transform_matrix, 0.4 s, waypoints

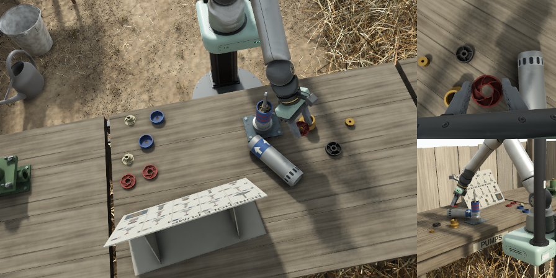R 615 134 130, 39 31 -87, 63 -77 0, 49. Base. Camera 1102 -170 1124, -45 1 -89, 17 98 -8
matrix: 0.670 0.632 0.389 0.615 0.548 -0.775 0.315 0.134 0.500 0.002 -0.866 0.130; gripper: 0.049
base: 0.000 0.000 0.000

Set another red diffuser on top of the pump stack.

matrix: 0.476 0.834 0.279 0.544 0.722 -0.551 0.418 0.062 0.503 0.003 -0.864 0.244; gripper: 0.034
